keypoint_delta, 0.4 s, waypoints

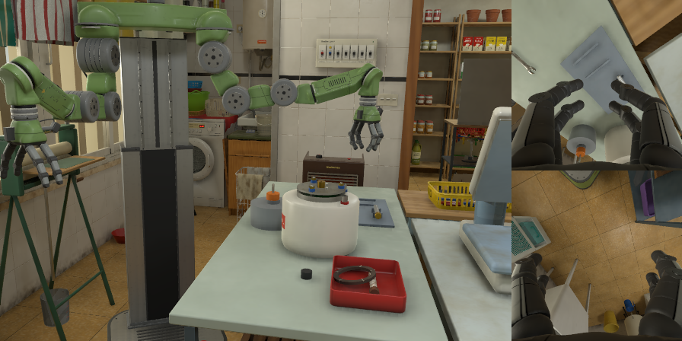R -558 274 1126, 0 100 0, 86 0 -51, 126, tips 19 -85 140, 18 85 140, -18 85 140, -18 -85 140. L 404 272 1680, 0 100 0, 64 0 -77, 40, tips 18 28 146, 18 -28 147, -18 -28 147, -18 28 147. Base. Camera 503, 0 21 98, 100 -1 0

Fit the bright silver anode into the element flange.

R501500500501500499501500499t500500500i500500500m500500500r500500501 L501501499497500505503500498i500500500m500500500r500500500 B448554369
